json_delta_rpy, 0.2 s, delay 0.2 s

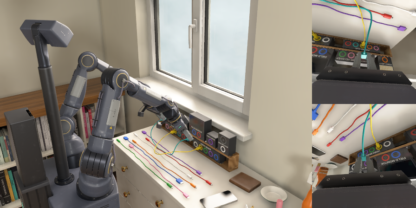R 568 -158 146, 48 -25 -84, 47 89 0, 13. L 572 100 153, 54 8 -84, -13 99 0, 17. Base. Camera -311 -1281 927, 48 79 -39, 84 -54 -4

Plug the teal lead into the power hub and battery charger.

{"right": {"position": {"x": -0.5, "y": 13.4, "z": 0.8}, "rotation": {"roll": 0.0, "pitch": 0.0, "yaw": 8.2}, "grip": 0.00}, "left": {"position": {"x": 10.2, "y": -4.4, "z": -31.5}, "rotation": {"roll": 0.3, "pitch": 0.3, "yaw": -0.9}, "grip": 0.00}}
